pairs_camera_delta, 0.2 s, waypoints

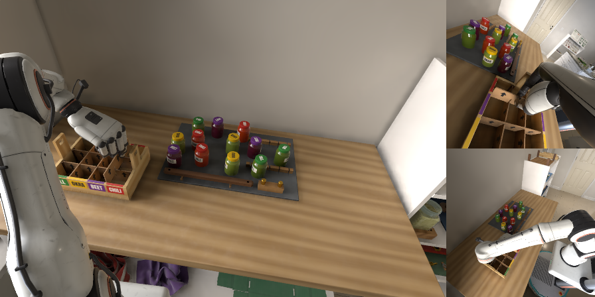R -363 17 899, 3 72 69, 95 18 -24, 0, tips 20 57 176, 23 75 178, 9 64 89, -14 61 79, -31 59 72. Base. Camera 743, 7 -74 -67

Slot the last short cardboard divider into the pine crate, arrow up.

position x=+0 y=+10 z=+8 rotation rx=+0.1 ry=+0.0 rz=+0.0 thumb thumb_x=+10 thumb_y=+18 thumb_z=-6 index index_x=+2 index_y=-13 index_z=-5 middle middle_x=+0 middle_y=+0 middle_z=+0 ring ring_x=+0 ring_y=+0 ring_z=+0 little little_x=+1 little_y=+0 little_z=+0 | base forward=+0 left=+0 turn_left=+0.0
